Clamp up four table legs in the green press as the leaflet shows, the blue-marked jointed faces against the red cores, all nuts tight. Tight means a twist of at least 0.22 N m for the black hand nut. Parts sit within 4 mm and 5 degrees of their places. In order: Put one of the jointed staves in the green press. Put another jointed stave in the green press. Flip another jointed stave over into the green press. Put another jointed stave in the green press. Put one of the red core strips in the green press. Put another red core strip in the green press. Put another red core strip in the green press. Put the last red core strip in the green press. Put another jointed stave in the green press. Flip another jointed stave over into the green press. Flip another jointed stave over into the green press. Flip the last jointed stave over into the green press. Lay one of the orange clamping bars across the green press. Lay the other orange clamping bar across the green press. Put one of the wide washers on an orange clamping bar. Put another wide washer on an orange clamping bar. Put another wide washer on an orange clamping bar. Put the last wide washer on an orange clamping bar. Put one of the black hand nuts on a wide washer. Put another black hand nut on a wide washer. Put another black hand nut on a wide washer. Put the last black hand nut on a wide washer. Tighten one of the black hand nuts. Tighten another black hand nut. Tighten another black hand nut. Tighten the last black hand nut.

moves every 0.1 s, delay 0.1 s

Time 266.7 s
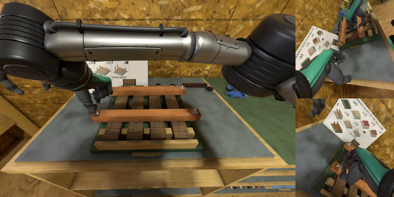C539 R459557307499600501490499599007t518530606i518561608m507544565r490542557l478541552e548515288 L402550319500600500410500456055t515488624i521418626m504419625r487418622l472416609e375545241 E500526

R499501499501500504500
R498502499500500505500
R498503499500500506500
R498504499501499507500
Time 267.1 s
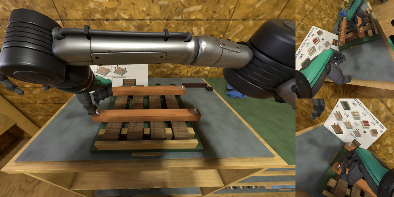C539 R458558307493600502490497599007t518530606i518561608m507544565r490542557l478541552e549517288 L402550319500600500410500456055t515488624i521418626m504419625r487418622l472416609e375545241 E500526

R498504499501499506500
R499505500
R500505500
R500505500
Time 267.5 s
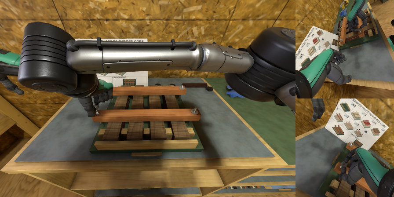C539 R457560307487599503489496599007t518530606i518561608m507544565r490542557l478541552e552519289 L402550319500600500410500456055t515488624i521418626m504419625r487418622l472416609e375545241 E500526

R500505500
R500505499
R500506499
R500506499
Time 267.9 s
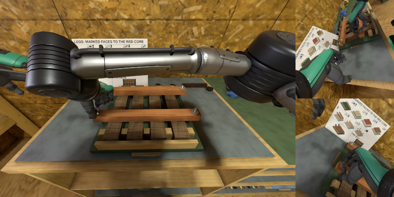C539 R457562306487599503489496599007t518530606i518561608m507544565r490542557l478541552e552520289 L402550319500600500410500456055t515488624i521418626m504419625r487418622l472416609e375545241 E500526

R500505500
R500505500
R500505500
R500505500
